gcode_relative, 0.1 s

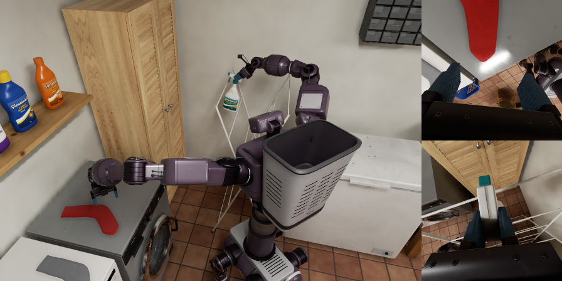R 744 -295 509, 59 45 -68, 59 -81 -3, 24. L 467 715 190, -7 1 -100, -4 -100 -1, 94. Camera -647 747 1299, 68 -41 -61, -52 -86 -1

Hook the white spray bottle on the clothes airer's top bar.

T1 G91 G1 X10.5 Y2.7 Z-0.4 A0.0 B-0.2 C-0.6 S0.0
T2 G91 G1 X-0.9 Y11.3 Z-10.3 A-0.1 B-1.1 C2.7 S93.5
